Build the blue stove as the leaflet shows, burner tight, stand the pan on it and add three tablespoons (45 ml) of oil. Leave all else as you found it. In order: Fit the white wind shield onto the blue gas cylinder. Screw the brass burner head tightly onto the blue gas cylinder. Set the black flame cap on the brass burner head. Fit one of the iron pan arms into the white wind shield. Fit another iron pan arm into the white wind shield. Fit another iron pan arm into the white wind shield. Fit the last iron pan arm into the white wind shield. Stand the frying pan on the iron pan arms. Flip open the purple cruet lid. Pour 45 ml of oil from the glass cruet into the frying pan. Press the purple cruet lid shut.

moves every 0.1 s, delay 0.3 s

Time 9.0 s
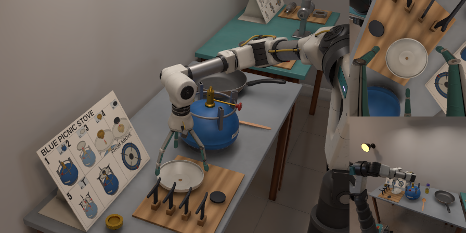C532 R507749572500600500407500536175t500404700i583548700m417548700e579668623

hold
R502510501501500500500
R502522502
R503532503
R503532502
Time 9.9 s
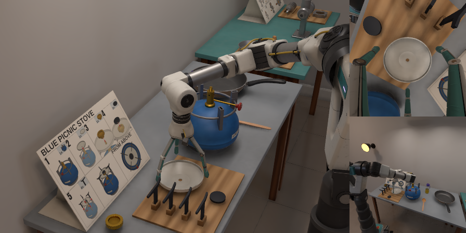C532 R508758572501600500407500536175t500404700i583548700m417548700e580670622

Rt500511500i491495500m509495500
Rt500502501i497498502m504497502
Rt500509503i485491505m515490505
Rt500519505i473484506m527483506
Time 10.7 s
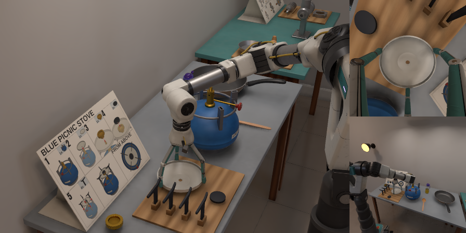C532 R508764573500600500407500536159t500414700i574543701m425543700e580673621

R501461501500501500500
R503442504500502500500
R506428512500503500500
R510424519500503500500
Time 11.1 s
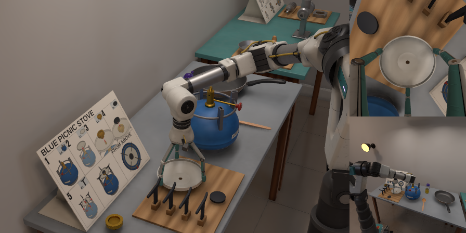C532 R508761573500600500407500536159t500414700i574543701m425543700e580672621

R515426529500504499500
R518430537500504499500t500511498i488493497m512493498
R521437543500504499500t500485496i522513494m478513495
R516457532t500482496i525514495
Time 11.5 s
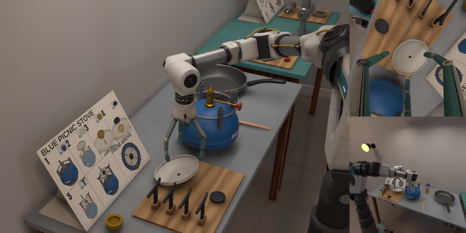C532 R510737577500600500408500539108t500433704i550529705m450529705e582663627

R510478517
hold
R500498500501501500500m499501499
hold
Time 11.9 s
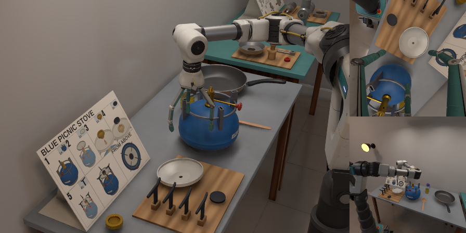C532 R516718590500600500410500543144t500420700i567539700m432539701e592651634

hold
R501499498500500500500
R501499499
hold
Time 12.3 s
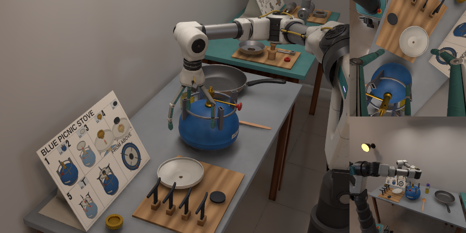C532 R516718591500600501410500544149t500419699i570540700m430541699e593650634

R500500497t500496500i504502500m497502500
R497504491t500490500i508505500m492505500
R493514483500498500500t500486500i512507500m488507500
R488531475500497500500m491505500
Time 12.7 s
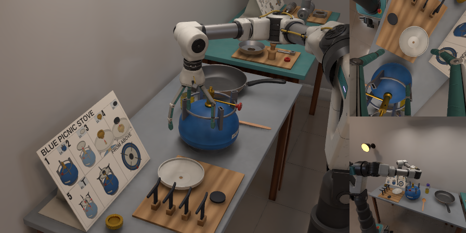C532 R516718591500600500410500543150t500419699i570540700m429541699e593650634

R485549469500495500500
R485562467500494500500
R487564470500495501500
R492554478500496501500
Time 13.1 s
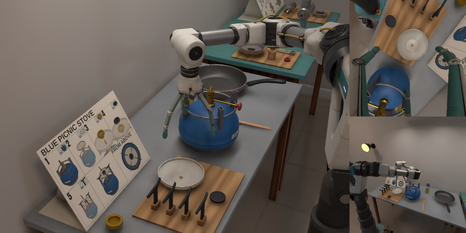C532 R513724585500600500409500541175t500404699i583548700m417548699e589653632

R496538487
R499521494
hold
hold
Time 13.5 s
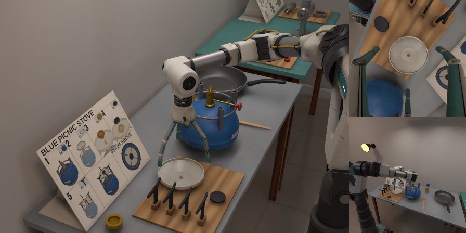C532 R509745576501600500407501536175t500404699i583548700m416548699e582664626

hold
R501510499
R501521499
R501531499
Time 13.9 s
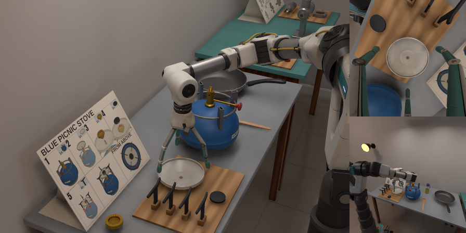C532 R508749576500600500407500536175t500404699i583548700m416548699e581666625

R500531500
R500527500
R501521499
R501513499
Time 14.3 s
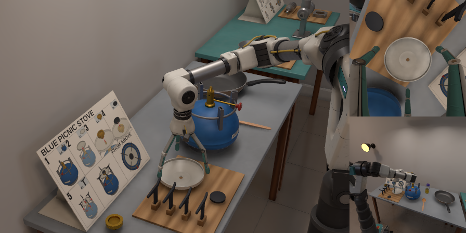C532 R508757576500600500407500536175t500404699i583548700m416548699e581668624

hold
hold
Rt500503500i498499500m503498500
Rt500509500i493496500m508495500
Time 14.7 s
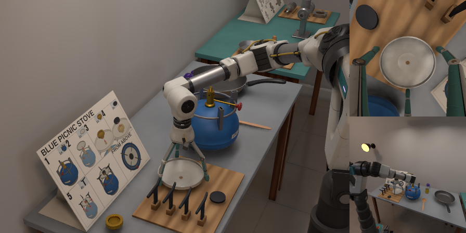C532 R508764576500600500407500536175t500404699i583548700m416548699e581671622

Rt500512500i490494500m510494500
Rt500510500i491495500m509495500
Rt500504502i493496503m508496503
Rt500515504i479488506m522487506
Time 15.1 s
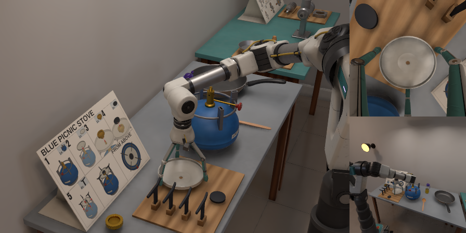C532 R508764576500600500407500536166t500411700i578545700m423545700e582671622

Rt500526505i464479506m536479506
Rt500528504i463479505m537478505
Rt500527504
hold
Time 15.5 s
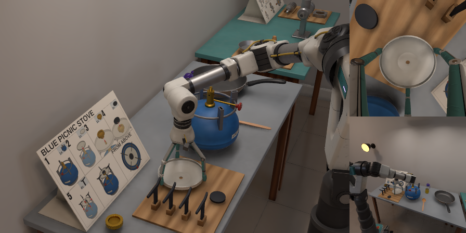C532 R508764576500600500407500536159t500414700i575543701m426543700e582671622

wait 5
R501494499
R501486499
R501471500500501500500
R501456502500502500500
R503443506
R506435511500503500500
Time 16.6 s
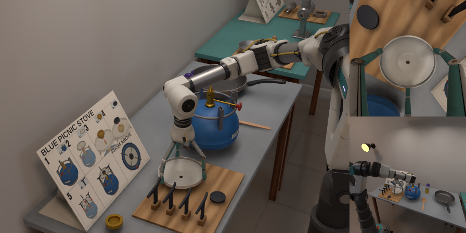C532 R509762576500600500407500536159t500415700i575543701m426543700e582671623

R510433518500503500500
R513434524500504499500
R516437531500504499500
R518440536500504499500
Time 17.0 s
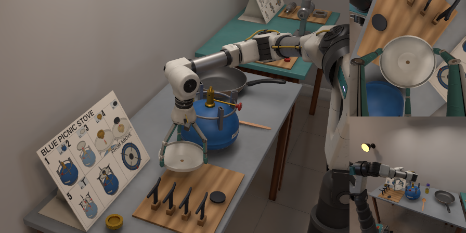C532 R510743579500600500408500538159t500415700i575543701m426543700e583664627

R521445541500504500500
R522449545500504500500
R524455549500504500500
R525459552500504499500
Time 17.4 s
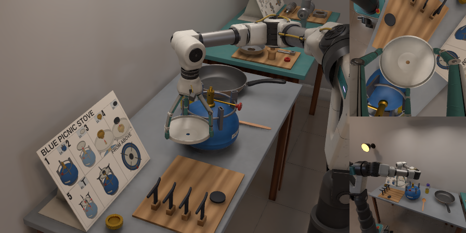C532 R515722590500600500410500543159t500415700i575543701m426543700e590653633

R526463554500504499500
R528467556500504499500
R528472557501503500500
R528478557501503500500
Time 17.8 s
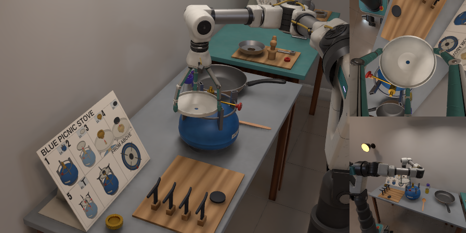C532 R522707607500600500412500547159t500415700i575543701m426543700e604642638

R524487549
R519496537
R511504521
R505508509
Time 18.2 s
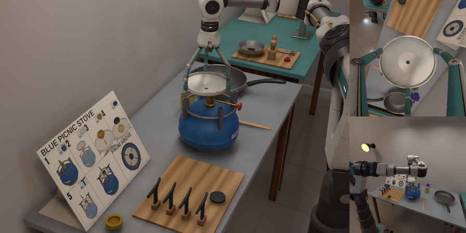C532 R532698627500600500414500550159t500415700i575543701m426543700e618632640

R501506501i465478504m535477504
R501503499
hold
hold
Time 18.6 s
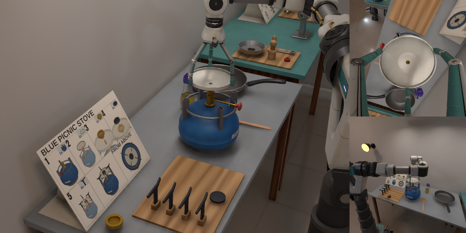C532 R535700635500600500414500551159t500415700i575543701m426543700e624628639

hold
hold
hold
R501498498
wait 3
R501501500
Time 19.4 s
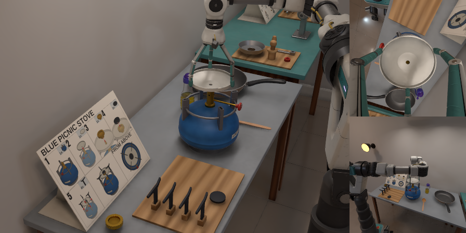C532 R535701635500600500414500551159t500415700i575543701m426543700e624628639

R501502502
R501504502
R501504501
R501505499
R501505499
R501505499
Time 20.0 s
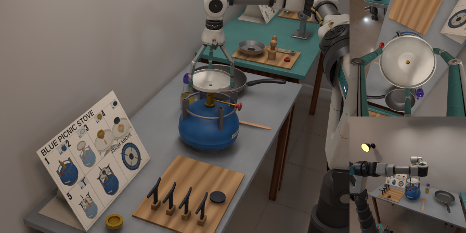C532 R535702636501600500414500551159t500415700i575543701m426543700e624628639

R501506499
R501498499
hold
hold
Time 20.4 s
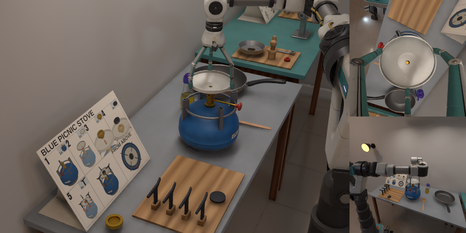C532 R535703636500600500414500551159t500415700i574543701m426543700e624628639

hold
hold
hold
R501497498i466478505m536479505
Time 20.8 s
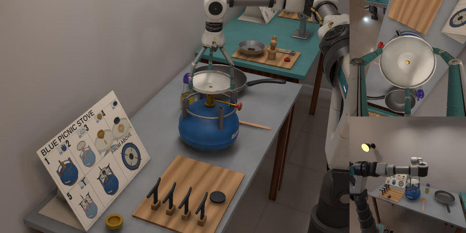C532 R535704636501600500414501551159t500415700i574543701m425543700e624628639

R501495498
R501494498
R501496499
R501501499
R501504499t500527504i464479505m534478504
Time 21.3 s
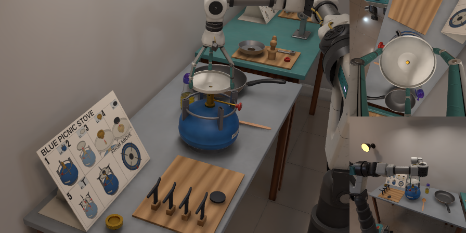C532 R535703636500600500414500551159t500415700i575543701m426543701e624628639

R501506499
R501505498
R501506498
R500505498
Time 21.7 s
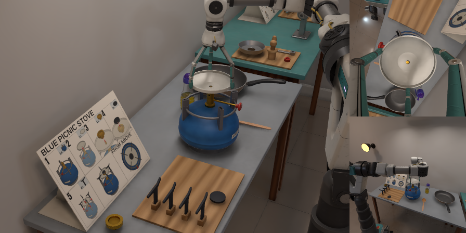C532 R536703636500600500414500551159t500415700i575543701m426543701e624628639

R501506498
R501505498
R501503498
hold
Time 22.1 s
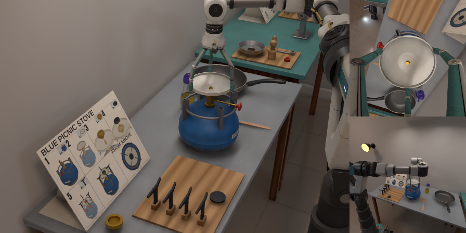C532 R536706636500600500414500551159t500415700i574543701m426543701e624628639

hold
Rt500518503i478486504m523486504
Rt500504501i495497501m505497501
Rt500499500i501500500m499500500
Rt500499500i501501500m499501500
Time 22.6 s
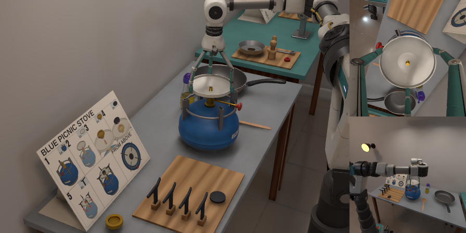C532 R536707636500600500414500551161t500414700i575544701m424544700e624629639

Rt500498501i501501501m499501501
Ri502501501m499501501
Rt500493500i504502500m496502500
Rt500493499i505502499m495503499
hold
Ri503501499
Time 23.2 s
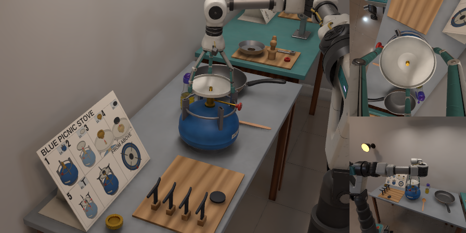C532 R536707636500600500414500551167t500411701i578546701m422545701e624629639

Rt500499500m499501500
hold
R501496499
R501490499
R500481498t500504500i497499500m503498500
R498474495t500510500i492496500m508495500
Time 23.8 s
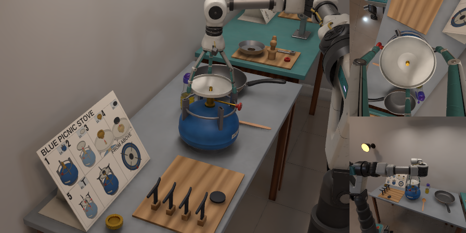C532 R536707636500600500414500551175t500404700i583548700m417548700e624629639

R494471489t500511500i491495500m509494500
R486477476t500511499i491495499m509495499
R476485462500499500500t500511499i491495499m509495499
R467494448500498500500t500511500i491494500m510495500
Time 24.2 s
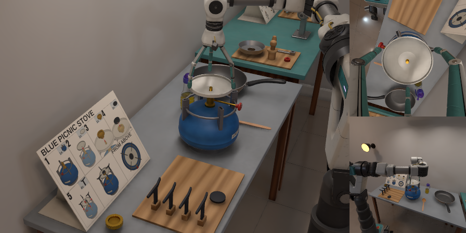C532 R535701636500600500414500551164t500412700i577545700m423544700e624628639

R461500440500498500500t500513500i490494500m511494500
R459504435500498500500t500513500i490494500m511494500
R458507434500498500500t500512500i490494500m510494500
R458510434500498500500t500513500i490494500m510494500
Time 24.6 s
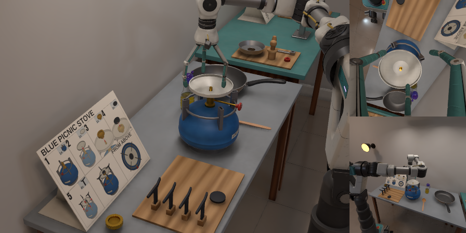C532 R527697623500600500413500550136t500426699i565537700m435538699e615634640

R458512434500497500500t500513500i489494500m511494500e440524480
R458514435t500512500i490494500m510494500
R459514435500497501500t500505500i490494500m510494500
R459516435500497501500t500505500i496497500m504497500e445514470
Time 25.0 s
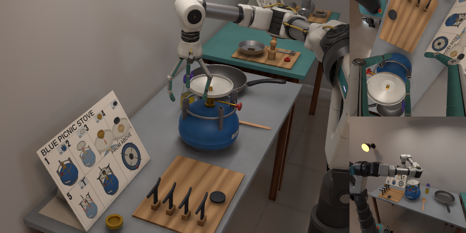C532 R512700601501600500412501548103t500444699i551530699m449530699e594645635

R459518436500497501500t500504500i496498500m504497500e447508468
R459520437t500505500i495497500m505497500
R460521437500498501500t500501500i499500500m501500500
R461523437500497501500i499499500m501500500
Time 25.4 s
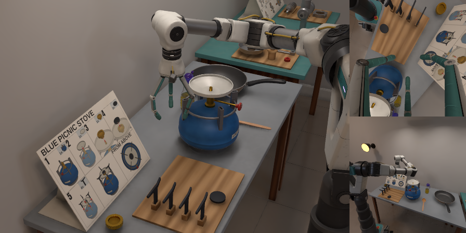C532 R498706579501600500410501544081t500454699i541524699m459524699e573652626

R461525437
R461527438500497501500
R461530440500497501500i499500500
R462533441
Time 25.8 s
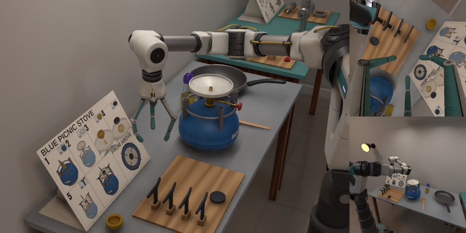C532 R483714557501600500409501542076t500456699i539522699m462522699e555656612

R464537443500498501500
R466541445500498501500
R469546450500498501500
R473552457500498502500
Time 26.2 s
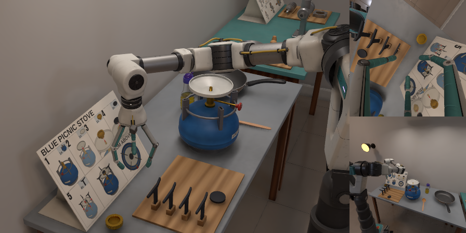C532 R470725537501600500408501539075t500456699i538522700m462522699e540659594

R479555466500498502500
R487548479
R495537490
R499520497
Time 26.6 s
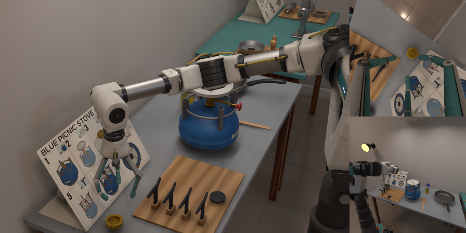C532 R459741520501600500407501537075t500456699i538522700m462522699e532663573

hold
hold
hold
R501499499
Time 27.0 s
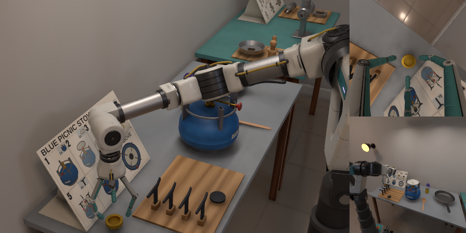C532 R457753516500600500407500536075t500456699i538522700m462522699e531667564

hold
R499509501
R497524503500500499500
R497533504
R498533502
R500522501
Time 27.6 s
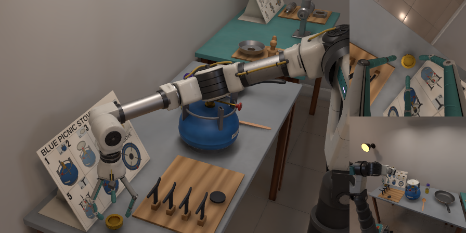C532 R456754516500600500407500536075t500456699i538522700m462522699e531668564

R501511500500500501500
R501503500
Rt500501500i499499500m501499500
Rt500507500i494497500m506496500
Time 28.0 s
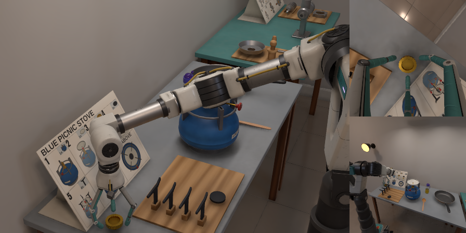C532 R455765518501600500407501536075t500456699i538522700m462522699e531671559

Rt500512500i490494500m510494500
Rt500512500i490494500m510494500
Rt500511500i490494500m510494500
Rt500503499i495497499m505497499
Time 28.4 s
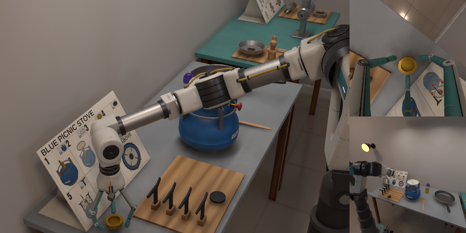C532 R455766518500600500407500536071t500458699i536521700m464521699e532671559

Rt500510497i487493496m515491496
R501499499t500518494i477487492m525485491
Rt500519495i477487492
Rm525484491
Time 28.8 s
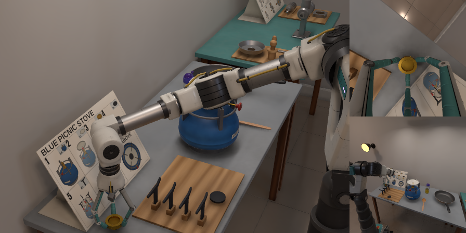C532 R455766518500600500407500536052t500468700i527516700m471517700e532671559

Ri477487492
hold
hold
hold
hold
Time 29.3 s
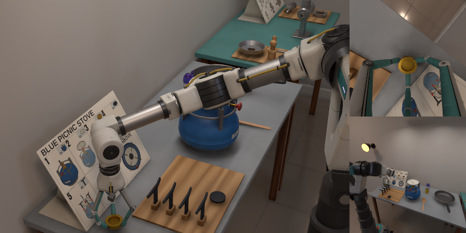C532 R455766518500600500407500536049t500469698i526515699m473517699e532671559

Ri477488492m524483491
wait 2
R501491500e501501501
R502481501
R505463505
R510447512
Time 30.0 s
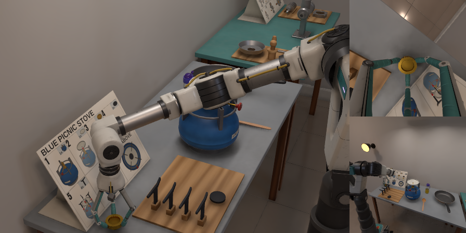C532 R455766518500600500407500536049t500469698i526515699m472516699e532671559

R517437523
R525436533
R531440542
R535445547
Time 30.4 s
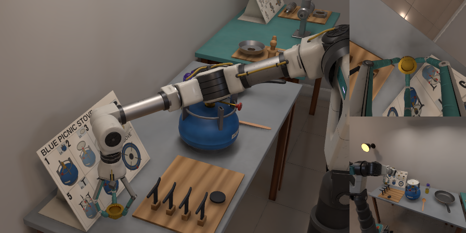C532 R457754520500600500407500536049t500469698i526515699m472516699e532670565

R537450551
R539454554e531487555
R540458555i479487493m525483491
R541460556
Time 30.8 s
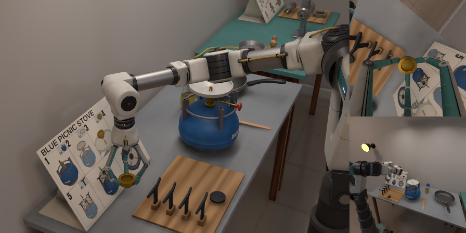C532 R467734535499600500407499536049t500469698i526515699m472516699e538664586

R541462557
R542464558
R542466559
R543468559
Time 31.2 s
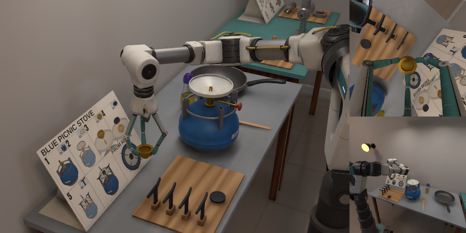C532 R480720555499600500407500536049t500469698i526515699m472516699e550659605

R543470560
R544471560
R544473561
R544474561
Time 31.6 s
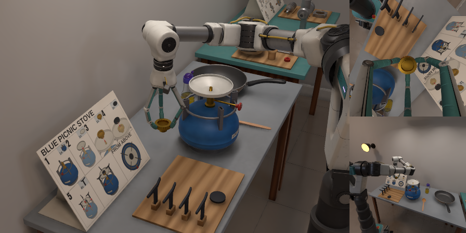C532 R494709575500600500407500536049t500469698i526515699m472516699e566652622

R544476561
R544478561
R545481562
R545484563
